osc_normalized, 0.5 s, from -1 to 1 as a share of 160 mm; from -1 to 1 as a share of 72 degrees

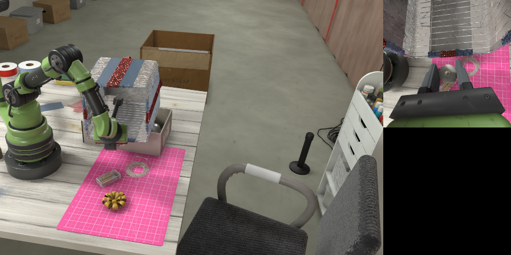R 206 -192 147, 40 59 -70, 84 -55 1, 36. Camera -197 -1031 791, 55 64 -54, 79 -61 8

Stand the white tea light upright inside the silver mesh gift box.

[0.031, 0.076, 0.003, -0.001, 0.000, -0.007, 0.37]
